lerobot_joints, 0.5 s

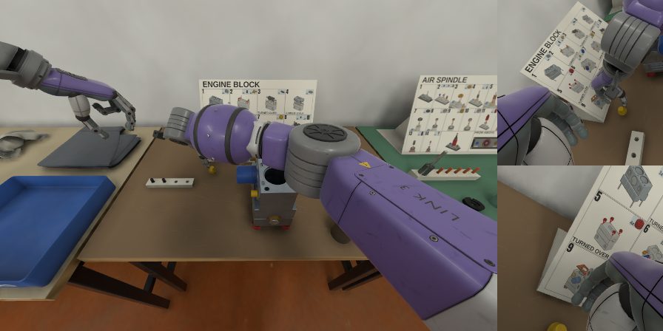R joints 110 -11 -91 56 44 -82 87, 612 134 867, 0 0 -100, 97 -26 0, 35, tips 14 22 124, 24 72 125, 7 72 125, -10 40 66. L joints 99 67 -45 92 97 -82 -22, 533 323 1042, 0 0 -100, -71 71 0, 38, tips 15 -20 124, 24 -73 125, 6 -73 125, -10 -40 66. Torso joints 383. Base. Head 0 45. Camera 182 0 1265, 71 0 -71, 0 -100 0
{"right_j1.pos": 109.5, "right_j2.pos": -10.6, "right_j3.pos": -91.0, "right_j4.pos": 56.3, "right_j5.pos": 43.9, "right_j6.pos": -81.7, "right_j7.pos": 86.9, "right_grip.pos": 36, "right_thumb_x.pos": 14.4, "right_thumb_y.pos": 22.2, "right_thumb_z.pos": 124.3, "right_index_x.pos": 24.0, "right_index_y.pos": 71.8, "right_index_z.pos": 125.1, "right_middle_x.pos": 6.5, "right_middle_y.pos": 72.1, "right_middle_z.pos": 125.3, "right_ring_x.pos": -9.9, "right_ring_y.pos": 40.3, "right_ring_z.pos": 65.9, "left_j1.pos": 99.4, "left_j2.pos": 66.7, "left_j3.pos": -45.1, "left_j4.pos": 92.2, "left_j5.pos": 96.7, "left_j6.pos": -81.9, "left_j7.pos": -22.0, "left_grip.pos": 40, "left_thumb_x.pos": 15.1, "left_thumb_y.pos": -20.1, "left_thumb_z.pos": 124.3, "left_index_x.pos": 23.6, "left_index_y.pos": -73.2, "left_index_z.pos": 125.4, "left_middle_x.pos": 6.2, "left_middle_y.pos": -73.5, "left_middle_z.pos": 125.1, "left_ring_x.pos": -9.9, "left_ring_y.pos": -40.2, "left_ring_z.pos": 66.4, "t1.pos": 383.3, "forward.pos": 0.0, "left.pos": 0.0, "turn_left.pos": 0.0, "pan.pos": 0.0, "tilt.pos": 45.0}

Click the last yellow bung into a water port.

{"right_j1.pos": 105.7, "right_j2.pos": -12.3, "right_j3.pos": -92.4, "right_j4.pos": 52.5, "right_j5.pos": 41.2, "right_j6.pos": -78.6, "right_j7.pos": 87.9, "right_grip.pos": 36, "right_thumb_x.pos": 14.5, "right_thumb_y.pos": 22.2, "right_thumb_z.pos": 124.3, "right_index_x.pos": 24.0, "right_index_y.pos": 71.8, "right_index_z.pos": 125.1, "right_middle_x.pos": 6.5, "right_middle_y.pos": 71.9, "right_middle_z.pos": 125.1, "right_ring_x.pos": -9.9, "right_ring_y.pos": 40.6, "right_ring_z.pos": 65.3, "left_j1.pos": 99.4, "left_j2.pos": 66.7, "left_j3.pos": -45.1, "left_j4.pos": 92.2, "left_j5.pos": 96.7, "left_j6.pos": -81.9, "left_j7.pos": -22.0, "left_grip.pos": 40, "left_thumb_x.pos": 15.2, "left_thumb_y.pos": -20.8, "left_thumb_z.pos": 124.2, "left_index_x.pos": 23.6, "left_index_y.pos": -72.6, "left_index_z.pos": 125.4, "left_middle_x.pos": 6.2, "left_middle_y.pos": -73.9, "left_middle_z.pos": 125.4, "left_ring_x.pos": -9.9, "left_ring_y.pos": -40.2, "left_ring_z.pos": 66.5, "t1.pos": 383.3, "forward.pos": 0.0, "left.pos": 0.0, "turn_left.pos": 0.0, "pan.pos": 0.0, "tilt.pos": 44.9}
